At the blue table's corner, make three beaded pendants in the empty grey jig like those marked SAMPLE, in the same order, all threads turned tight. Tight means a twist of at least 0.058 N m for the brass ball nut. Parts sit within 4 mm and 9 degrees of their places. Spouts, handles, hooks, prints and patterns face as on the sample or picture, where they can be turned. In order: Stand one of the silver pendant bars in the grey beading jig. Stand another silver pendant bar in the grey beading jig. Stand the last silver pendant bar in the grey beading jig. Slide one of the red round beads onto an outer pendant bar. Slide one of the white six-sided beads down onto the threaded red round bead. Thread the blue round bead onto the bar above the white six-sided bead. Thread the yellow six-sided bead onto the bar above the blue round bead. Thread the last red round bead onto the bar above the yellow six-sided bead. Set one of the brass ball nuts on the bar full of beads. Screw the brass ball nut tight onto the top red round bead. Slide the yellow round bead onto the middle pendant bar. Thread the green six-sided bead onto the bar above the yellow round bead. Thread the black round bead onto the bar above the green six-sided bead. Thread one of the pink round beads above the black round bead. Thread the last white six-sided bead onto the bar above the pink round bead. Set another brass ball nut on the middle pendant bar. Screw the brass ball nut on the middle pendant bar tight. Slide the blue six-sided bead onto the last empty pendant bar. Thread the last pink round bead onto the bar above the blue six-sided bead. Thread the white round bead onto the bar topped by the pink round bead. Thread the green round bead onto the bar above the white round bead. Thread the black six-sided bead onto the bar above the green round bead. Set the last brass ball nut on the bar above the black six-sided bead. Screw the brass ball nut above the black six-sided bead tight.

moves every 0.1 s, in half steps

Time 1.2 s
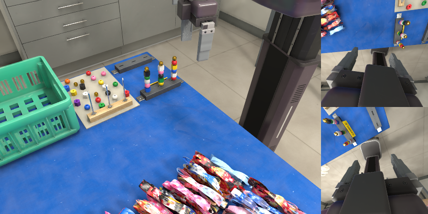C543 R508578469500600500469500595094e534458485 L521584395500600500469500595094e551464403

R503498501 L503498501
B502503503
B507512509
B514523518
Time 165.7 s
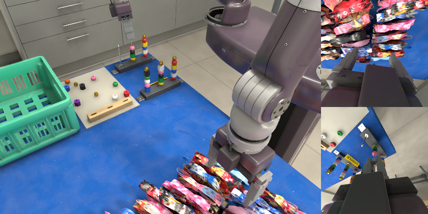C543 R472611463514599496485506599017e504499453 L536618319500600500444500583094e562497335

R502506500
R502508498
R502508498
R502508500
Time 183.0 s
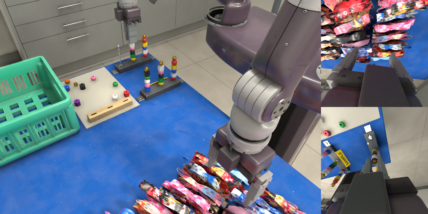C543 R472614463499600500444500583020e507497452 L536618319500600500444500583094e562497335

R504498500500392502500
R504498500500392502500
R502498502500390500500
R502498500500390500500
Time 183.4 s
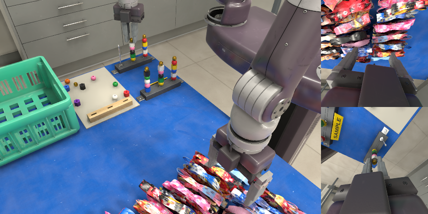C543 R472614463499600500401499514020e507497452 L536618319500600500444500583094e562497335

R502498500500392502500
R502498500500392502500
R504498500502398500500
R504498500502430500500
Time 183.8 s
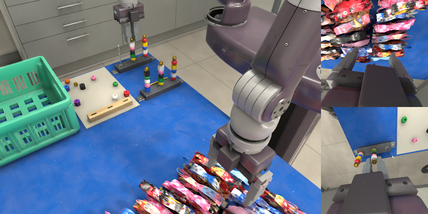C543 R472614463499600500422500437020e507497452 L536618319500600500444500583094e562497335

R502498500500464502500
hold
R502498500500498500500
hold
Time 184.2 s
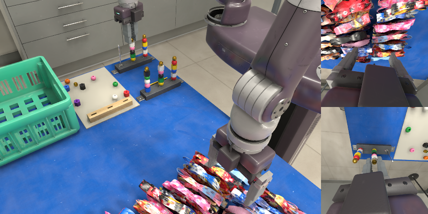C543 R472614463499600500433499425020e508497452 L536618319500600500444500583094e562497335

R502498500500500500490
hold
hold
hold
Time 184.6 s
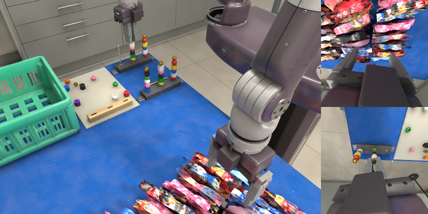C543 R472614463499600500434500425013e507497452 L536618319500600500444500583094e562497335

R504498500500508500500
R504498500500520500500
R502498500500546500500
R502498500500580500500
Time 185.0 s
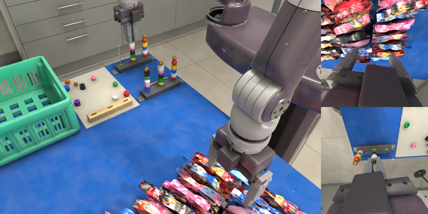C543 R472614463499600500421499439013e508497452 L536618319500600500444500583094e562497335

R502498500500600500500
R502498500500606500500
R502498500498608500500
R502498500498608500500
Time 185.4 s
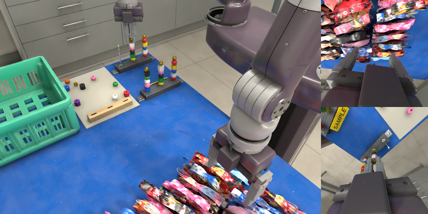C543 R472614463499600500401499514013e507497452 L536618319500600500444500583094e562497335

R502498500500608500500
R502498500500608500500
R502498500500608500500
R504498500500608500500
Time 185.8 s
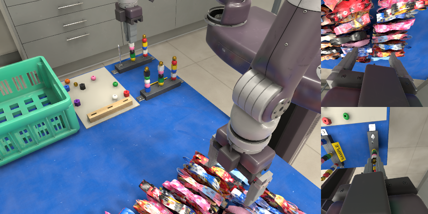C543 R472614463499600500443500582013e507497452 L536618319500600500444500583094e562497335

R504498498500606500500
R502498498500606500500
R502498500498608500500
R502498500498608500500
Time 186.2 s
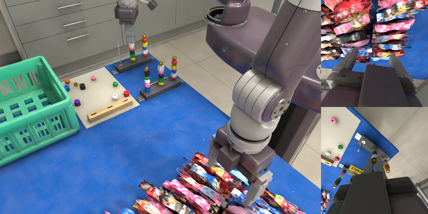C543 R472614463499600500522500598013e507497452 L536618319500600500444500583094e562497335

R502498500500608500500
R502498500500608500500
R502498500500606502500
R502498500500606502500
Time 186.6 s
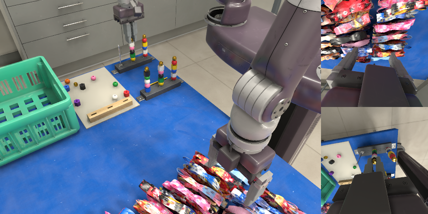C543 R472614463499600500586500550013e507497452 L536618319500600500444500583094e562497335

R502498500498608500500
R502498500498608500500
R502498500500608500500
R502498498500606500500
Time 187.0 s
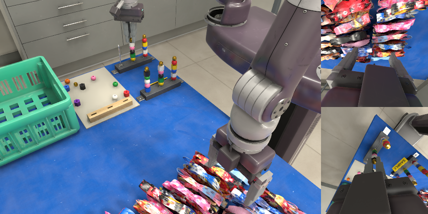C543 R472614463500600500595500470013e507497452 L536618319500600500444500583094e562497335

R502498498500606502500
R502498500500608502500
R502498500500608500500
R502498500500606500500
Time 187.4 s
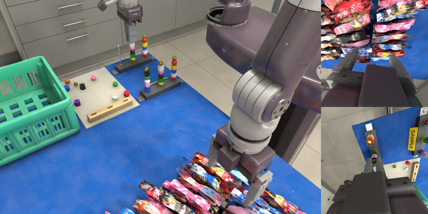C543 R472614463499600500543500410013e507497452 L536618319500600500444500583094e562497335

R502498500500582500500
R504498500500540500500
hold
hold
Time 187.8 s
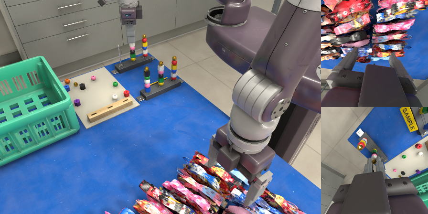C543 R472614463499600500507500400013e507497452 L536618319500600500444500583094e562497335

hold
R502498500
R502498500500500502507
hold
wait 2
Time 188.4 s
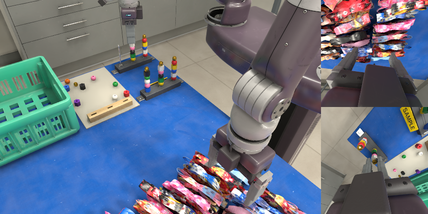C543 R472614463499600500507500400020e507497452 L536618319500600500444500583094e562497335

R502498500500492500500
R502498500500454500500
R502498500500412500500
R502498500500394500500
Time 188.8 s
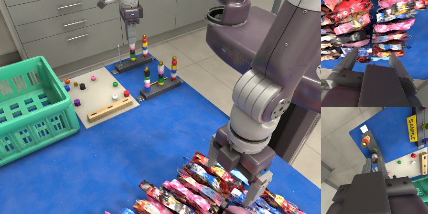C543 R472614463499600500541500409020e507497452 L536618319500600500444500583094e562497335

R502498500500392500500
R504498500500392500500
R504498500500392500500
R502498500500392500500
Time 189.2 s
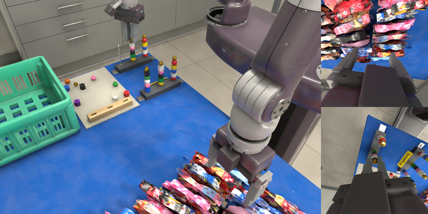C543 R472614463499600500595501468020e507497452 L536618319500600500444500583094e562497335

R502498500500390500500
R502498500500390500500
R502498500500392500500
R502498500500392500500
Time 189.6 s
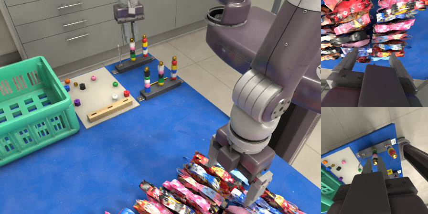C543 R472614463499600500587501549020e507497452 L536618319500600500444500583094e562497335

R504498500500392500500
R504498500500392500500
R502498500500392502500
R502498500500390502500
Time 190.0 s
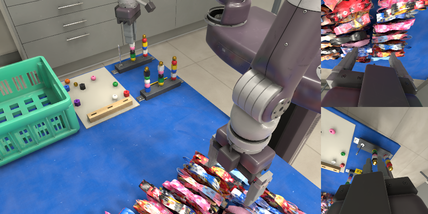C543 R472614463499600500522500597020e507497452 L536618319500600500444500583094e562497335

R502498500500390500500
R502498500500392500500
R502498500500392500500
R504498502502392500500
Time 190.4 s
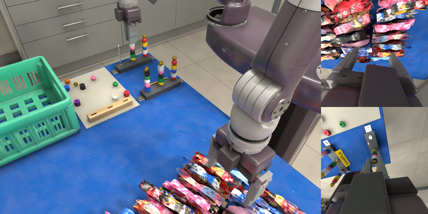C543 R472614463499600499443500582020e507497452 L536618319500600500444500583094e562497335

R504498500502392502500
R502498500500390502500
R502496500500392500500
R502498500500392500500
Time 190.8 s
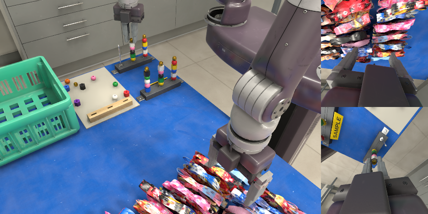C543 R472614463499600500401499513020e507497452 L536618319500600500444500583094e562497335

R502498500500390500500
R504498500500392500500
R504498500500398502500
R502498500500428502500
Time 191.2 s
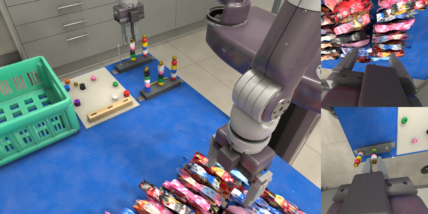C543 R472614463499600500423499436020e507497452 L536618319500600500444500583094e562497335

R502498500500464500500
R502498500500488500500
hold
hold
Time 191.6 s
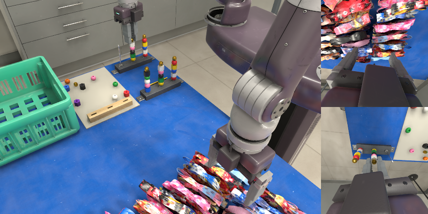C543 R472614463499600500434499425020e507497452 L536618319500600500444500583094e562497335

R504498500500500500490
hold
hold
hold
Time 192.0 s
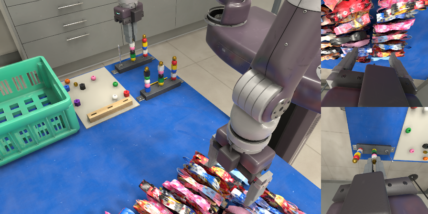C543 R472614463499600500434499425013e507497452 L536618319500600500444500583094e562497335

R502498500500502500500
R502498500500514500500
R502498500500532500500
R502498500500562500500
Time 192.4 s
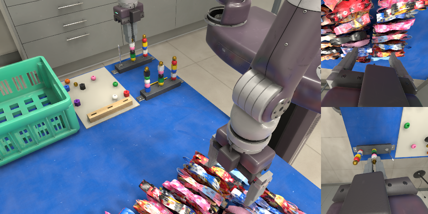C543 R472614463499600500422499438013e507497452 L536618319500600500444500583094e562497335

R502498500500592500500
R502498500500606500500
R504498500500608500500
R504498500500608500500
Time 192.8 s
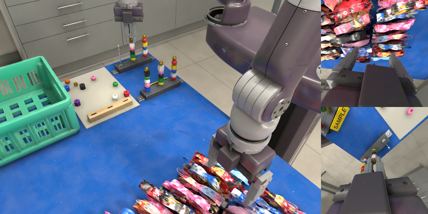C543 R472614463499600500401499513013e507497452 L536618319500600500444500583094e562497335

R502498500500608500500
R502498500500608500500
R502498500500608500500
R502498500498608500500
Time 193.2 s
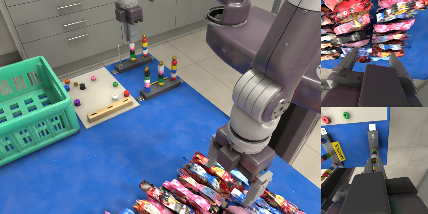C543 R472614463499600500442499582013e507497452 L536618319500600500444500583094e562497335

R502498500498608500500
R502498500500608500500
R502498498500608500500
R502498498500608500500
